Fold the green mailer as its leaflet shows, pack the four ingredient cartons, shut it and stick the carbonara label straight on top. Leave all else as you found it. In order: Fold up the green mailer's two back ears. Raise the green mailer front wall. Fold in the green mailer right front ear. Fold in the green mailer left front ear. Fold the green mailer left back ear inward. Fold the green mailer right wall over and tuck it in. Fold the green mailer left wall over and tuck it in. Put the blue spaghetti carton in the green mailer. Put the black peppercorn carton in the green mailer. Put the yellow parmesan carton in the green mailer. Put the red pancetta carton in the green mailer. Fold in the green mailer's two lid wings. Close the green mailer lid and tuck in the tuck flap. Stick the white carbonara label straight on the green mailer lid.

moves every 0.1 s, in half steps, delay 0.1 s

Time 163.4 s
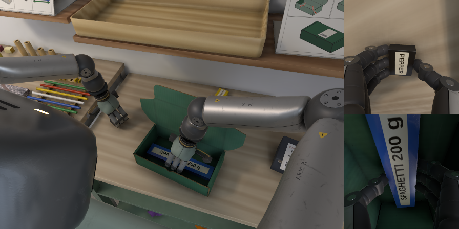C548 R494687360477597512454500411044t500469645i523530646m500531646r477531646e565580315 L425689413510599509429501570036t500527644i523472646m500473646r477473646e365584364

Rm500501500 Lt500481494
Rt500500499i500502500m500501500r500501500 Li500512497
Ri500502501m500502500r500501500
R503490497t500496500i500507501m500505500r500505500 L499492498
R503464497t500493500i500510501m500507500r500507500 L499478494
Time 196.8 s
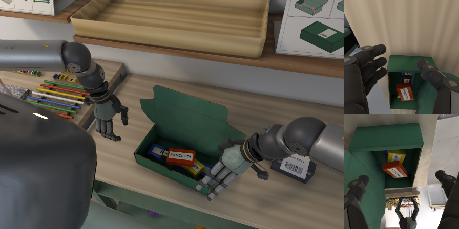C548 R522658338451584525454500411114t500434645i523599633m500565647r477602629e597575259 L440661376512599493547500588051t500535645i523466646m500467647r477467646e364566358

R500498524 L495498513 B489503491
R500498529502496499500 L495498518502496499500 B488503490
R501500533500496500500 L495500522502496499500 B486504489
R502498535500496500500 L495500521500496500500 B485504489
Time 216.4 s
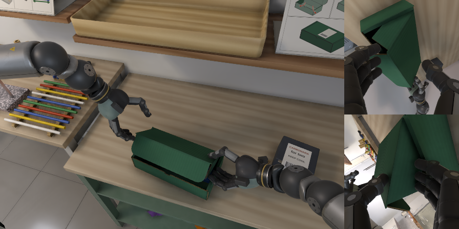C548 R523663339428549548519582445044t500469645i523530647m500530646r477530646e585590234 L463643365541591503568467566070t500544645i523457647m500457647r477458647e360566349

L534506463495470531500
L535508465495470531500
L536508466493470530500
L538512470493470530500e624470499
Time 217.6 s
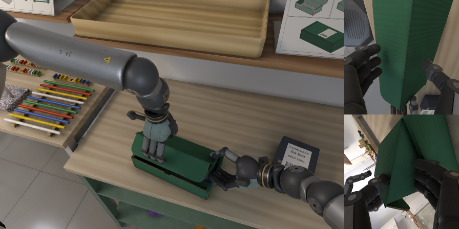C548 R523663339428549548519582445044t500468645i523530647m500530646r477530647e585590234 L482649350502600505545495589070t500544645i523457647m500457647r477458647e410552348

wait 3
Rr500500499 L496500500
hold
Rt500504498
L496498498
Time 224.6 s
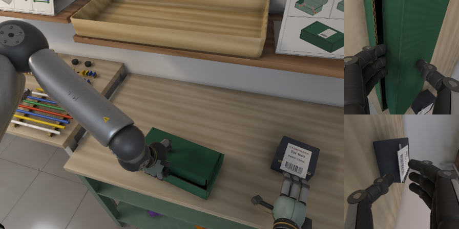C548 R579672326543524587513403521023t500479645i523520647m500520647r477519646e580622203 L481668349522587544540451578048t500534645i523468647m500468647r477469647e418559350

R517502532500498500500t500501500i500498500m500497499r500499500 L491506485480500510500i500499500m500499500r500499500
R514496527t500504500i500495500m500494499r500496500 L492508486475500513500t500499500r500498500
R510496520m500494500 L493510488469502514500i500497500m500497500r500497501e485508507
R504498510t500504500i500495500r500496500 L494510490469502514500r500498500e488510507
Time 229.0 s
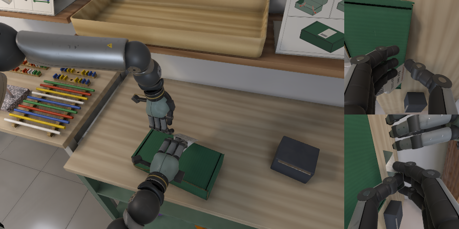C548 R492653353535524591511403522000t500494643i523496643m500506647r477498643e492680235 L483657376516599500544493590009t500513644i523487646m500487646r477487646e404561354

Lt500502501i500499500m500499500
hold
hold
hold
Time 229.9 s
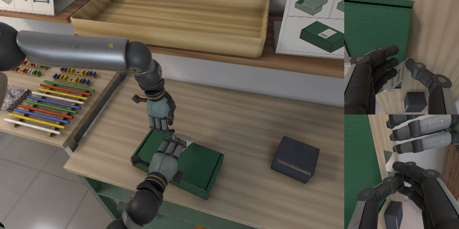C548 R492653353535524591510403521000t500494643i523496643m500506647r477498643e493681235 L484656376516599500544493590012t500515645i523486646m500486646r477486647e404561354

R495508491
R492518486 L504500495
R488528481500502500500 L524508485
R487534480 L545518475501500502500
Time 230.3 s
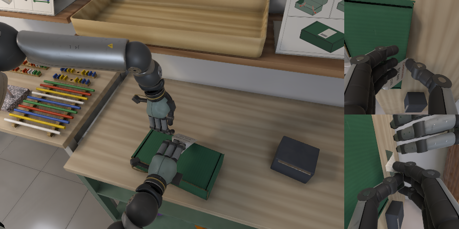C548 R491655352534524591510403522000t500494644i523496643m500506647r477498643e493681233 L484657375516599500544493590012t500515645i523486646m500486646r477486647e405561354

R488538477m500484492 L567530464504502502500
R491536477500502500500 L578540455504502502500
R494528483 L554544462504502502500
R493520488 L523542476
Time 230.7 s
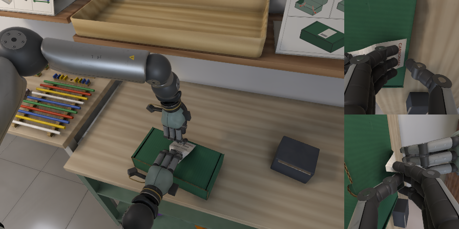C548 R488663347536524590511403521000t500494644i523496643m500506647r477498643e494682226 L497663369514599502545492589012t500515645i523486646m500486646r477486647e418565353

R493510493 L504530488
L500520496e509506499
L499514498e508502498
Rt500507497m500488494 L499512498e506510501
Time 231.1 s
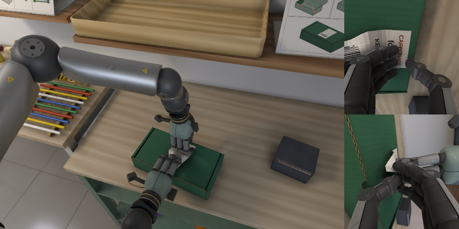C548 R487666346536524590511403521000t500494644i523496643m500506647r477498643e494682224 L500670366514599503545491589012t500515645i523486646m500486646r477486647e423568352

Rt500502499m500496498 L497512499
Rt500500499m500501500 L497510499500500500500i500496503
Rt500499500i500501500r500501500 Li500495504
Ri500502500m500501500r500502500 Li500494504m500499501
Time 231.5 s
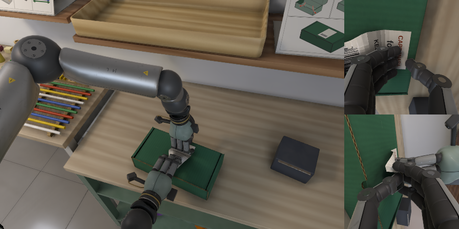C548 R488666345536524590511403521000t500493644i523496643m500507647r477498643e494682224 L500671365513599503545491589011t500515645i523490644m500487646r477486647e423569352

Rt500499500m500501500 Li500493504
Rt500497500i500504501m500503500r500504501 Li500492504
Rt500491500i500511502m500507499r500509502 Li500491505
Rt500486500i500516502m500509499r500514502 Li500490505
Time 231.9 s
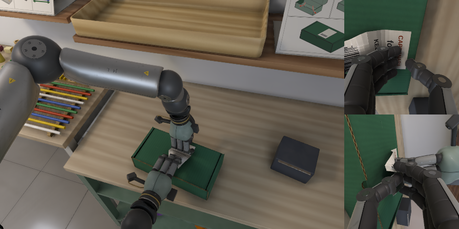C548 R488666345536524590511403521000t500492644i523498643m500509648r477500643e494682224 L500671365513599503545491589011t500515645i523490645m500486646r477486647e423569352

Rt500485501i500516503r500513503 Li500489505
Rt500487501m500504500r500510502 L497510499i500489505
Rt500489501i500506502 Li500488505m500499500
Rt500490501i500503501r500503501 Li500487505
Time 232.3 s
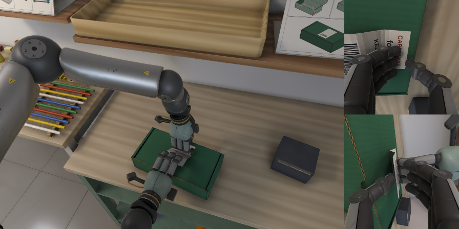C548 R488666345536524590511403521018t500481644i523513646m500517647r477514646e494682224 L500671366513599503545491589012t500515645i523489645m500486647r477486647e424569352

Ri500502500 Lm500500499
Li500486505m500501500
R502506499500500500500t500494501 Li500486506
Rt500495502 Li500485506
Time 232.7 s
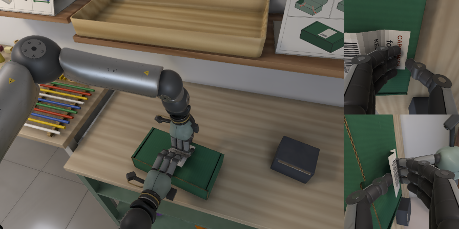C548 R487665346536524590511403521022t500477644i523516647m500517647r477516647e493682225 L500671366513599503545491589012t500515645i523489645m500486646r477486647e424569352

Rt500496502 Li500484506
hold
Rt500497501 Li500483505
Rt500498501
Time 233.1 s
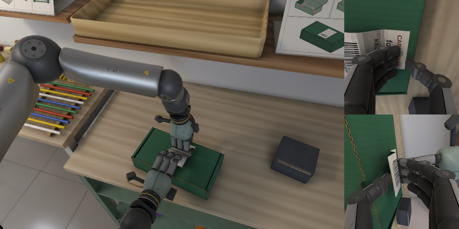C548 R487666345536524590511403522022t500477645i523517646m500517647r477516647e493682225 L500671366513599504545491589011t500515645i523489646m500486647r477486647e424569352

Li500482505
Rt500499501
Rt500499501e524500513 Li500482505
Rt500499501e541500524 Li500481506
Rt500499500e543498528
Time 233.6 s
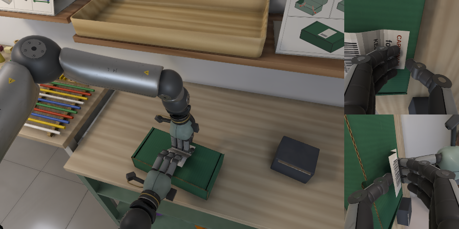C548 R487666345536525590511403522021t500478646i523517646m500517647r477516647e497682227 L501671366513599504546491589011t500515645i523488646m500486647r477486647e424569352

R500502496
R495502489t500499500 Li500480505
R490502473502492499500t500499500e522502479
R482500455502482499500t500501500e550502462 Li500480505
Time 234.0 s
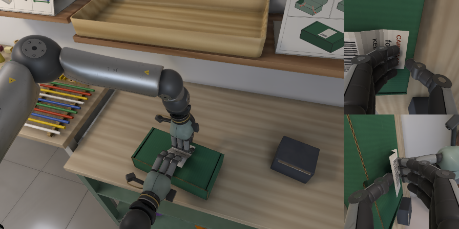C548 R487666344536524590511403522021t500478645i523517646m500517647r477516647e499682228 L501671366513599504546491589011t500515645i523487646m500486647r477486647e424568352

R474502443500476500500e571496459
R472504442500474500500t500503499e570492453
R475516455500480500500t500503499e542492442 Li500480506
R476534468500488500500e517494447
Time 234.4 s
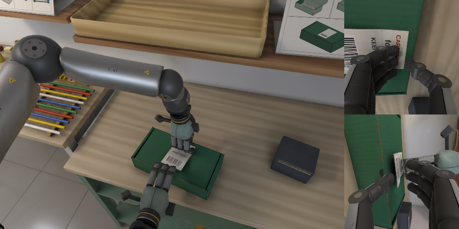C548 R482667334522524595508403523020t500479646i523517646m500517647r477516647e511681219 L501671366513599504546491589011t500515645i523487646m500486647r477486647e424568352

R483546487
R492554502 Li500479506
R501546513
R507528519
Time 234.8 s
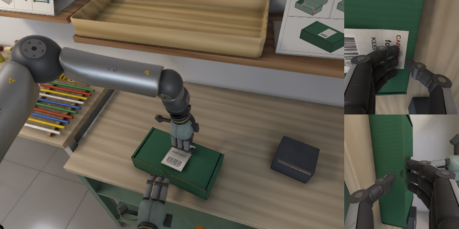C548 R478676330517524596507403523018t500481645i523517646m500517647r477516647e515680211 L501670366513599504546491588011t500515645i523487646m500486647r477486647e424568352

R508512516
hold
Li500478505
Rr500502501
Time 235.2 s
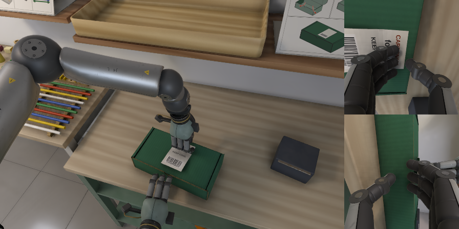C548 R479680333517524596507403523018t500481645i523517646m500517647r477516646e517680212 L501670366513599504546491589011t500515645i523487647m500486647r477486647e424568352

hold
Li500482505
L496516493
Rr500503501 L487514480i500483505
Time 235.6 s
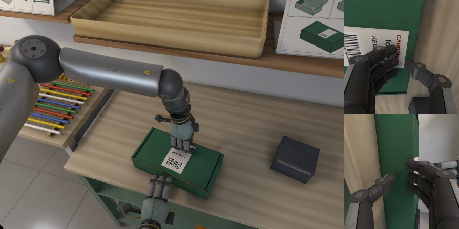C548 R479680333517524596507403523018t500481645i523517646m500517647r477516646e517680213 L500670366513599504546491589011t500515645i523483647m500486647r477486647e424568352

L479514461i500483505
L473512453i500482505
Rr500503501 L472512451
L472510451
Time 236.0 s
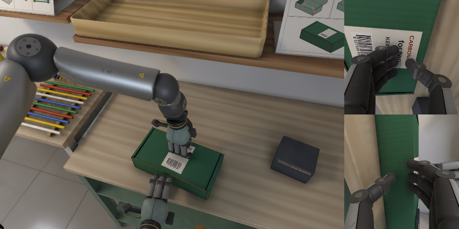C548 R479680333517524596507403523018t500481645i523517646m500517647r477516646e517680212 L498671360513599504546491589011t500515645i523487647m500486647r477486647e420568353

Rr500504502 L471510450i500480505
L471508450
L473506453t500502500i500480504m500498500r500499500e485496502
L476490472t500505500i500477503m500495500r500495500
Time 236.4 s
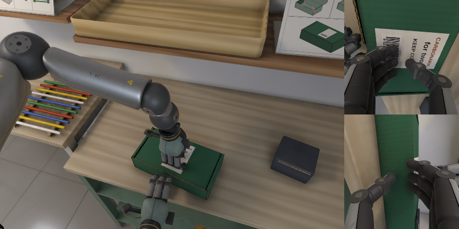C548 R479680333517524596507403523018t500481645i523517646m500517647r477516646e517680212 L492671350513599504546491589011t500515645i523485647m500486647r477486647e416567354

R502498499t500499500i500502500m500502500r500507502 L475468494t500508500i500474502m500491500r500492500
R506486482500498500500t500495500i500506500m500505500r500511501 L461454521t500511500i500488498m500489500r500489500
R513470464502494499500t500492500i500509500m500509500r500516501 L444450539500500500500t500511500i500503497m500489500r500489500
R533456454502490499500t500489500i500511500m500511500r500513500 L434454545i500510497
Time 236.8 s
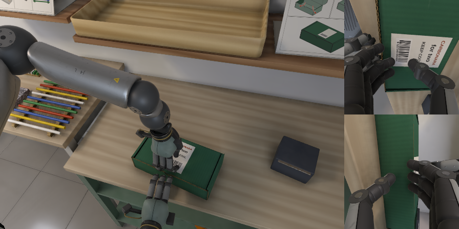C548 R480679332516524596507403523021t500480645i523518646m500518647r477520647e517680211 L486665349513599503545491589025t500522645i523461650m500479647r477480647e409563354

R559448454500490500500t500488500i500512500m500512500r500509499e595462468 L430460547i500509498m500496500
R577448462500488500500r500504499e619444472 L432464549
R581456471500488500500e629430473 L436466549
R561470481500492500500e599438482 L455476534
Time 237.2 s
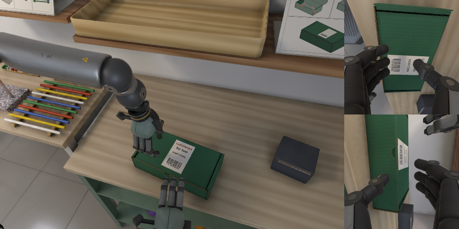C548 R491669323509524597505403524044t500468645i523531647m500531647r477533647e536672204 L472656360514599503545491589039t500529645i523471647m500472647r477472647e392559354

R536482490502496499500 L479486515
R522490494502498499500 L489494505
R520494495500498500500 L490496504
R521494496500496500500 L490494504
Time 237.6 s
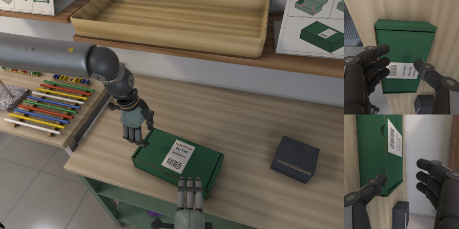C548 R502665320505524597503403524049t500466645i523533647m500533647r477533647e552662200 L465653365513599503546491589040t500530645i523471647m500472647r477472647e386558352

R521492496 L491494505
R514490496500496500500e548458517 L491496505
R514492496500496500500e570438549 L490496504
R515494498501496502500e573426570 L492494502
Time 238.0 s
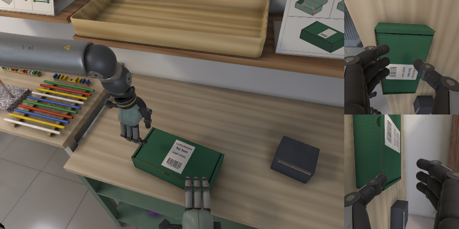C548 R506663320502524597503403524049t500466645i523533647m500533647r477533647e561654201 L464652366513599503545492589040t500530645i523471647m500472647r477472647e384558352

R506496499e561436580
R503496498501498502500e548438583
R513498494499498498500e545428581
R520500495e535432565
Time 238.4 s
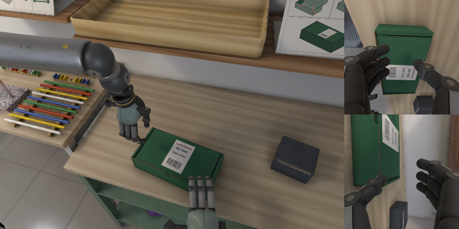C548 R509662320500523597504403523049t500466645i523533647m500533647r477533647e574640217 L463651367513599503545492589040t500530645i523471647m500472647r477472647e383557352

R516498495e524446551
R511496495e517452543 L499498498
R511496495e515454540
R508498498e511468526
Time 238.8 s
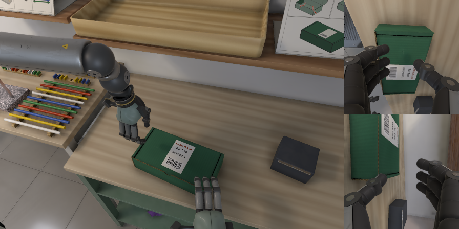C548 R513662319500524597503403524049t500466645i523533647m500533647r477533647e580627228 L463651366513599503545492589040t500530645i523471647m500472647r477472647e383557352

R503500498499500498500e506484510
hold
hold
R497498499
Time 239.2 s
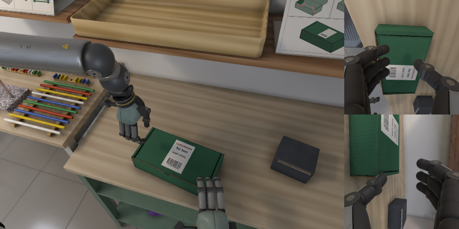C548 R514662318500524597502403524049t500466645i523533647m500533647r477533647e581623231 L463651367513599503545492589040t500530645i523471647m500472647r477472647e383557352

R497498499
hold
L498500501
hold
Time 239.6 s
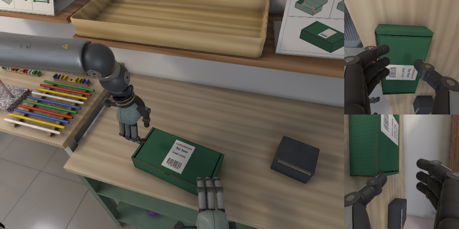C548 R514662319500524597502403524049t500466645i523533647m500533647r477533647e581623231 L463651367513599503545492589040t500530645i523471647m500472647r477472647e383557352

hold
R514482501510500501500t500499500m500501500e508488471
R532464502519500500500t500496500i500504500m500504500r500504500e511482442
R549450503526500500500t500494500i500506500m500506500r500506500e512476420
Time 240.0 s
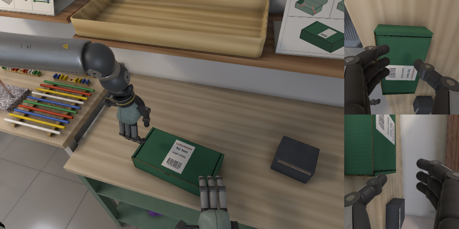C548 R517659319500519598502402519050t500465645i523533647m500533647r477533647e582622229 L463652367513599503545492589040t500530645i523471647m500472647r477472647e383557352

R557442505532500499500e509478415
R550452505528498499500t500496500e500484432
R537464503521498499500e496490455
R518480503512500500500
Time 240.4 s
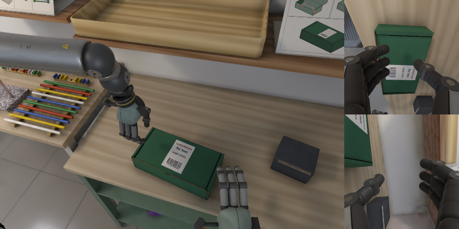C548 R528648320500500600502400500060t500460645i523538647m500538647r477539647e583618212 L463651367513599503545492589040t500530645i523471647m500472647r477472647e383557352

hold
R499498498
hold
hold
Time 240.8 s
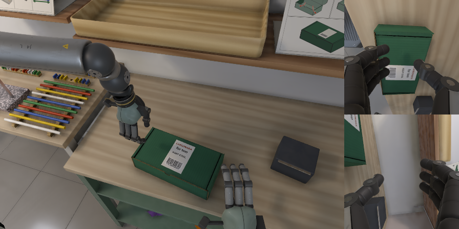C548 R529647321500496600502400496061t500460645i523539646m500538647r477539647e583618210 L463652367513599503545492589040t500530645i523471647m500472647r477472647e383557352

hold
hold
R497498499
hold
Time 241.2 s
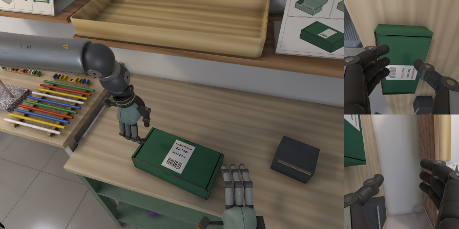C548 R529647321500497600502400497061t500460645i523539646m500538647r477539647e583618210 L463652367513599503545492589040t500530645i523471647m500472647r477472647e383557352

hold
hold
hold
hold
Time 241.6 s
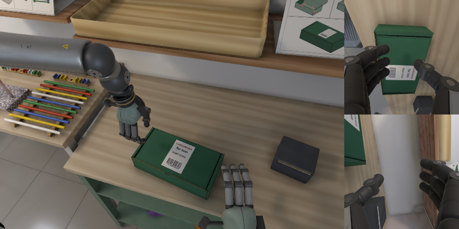C548 R529647321500497600502400497061t500460645i523539646m500538647r477539647e583618210 L463652367513599503545492589040t500530645i523471647m500472647r477472647e383557352

done
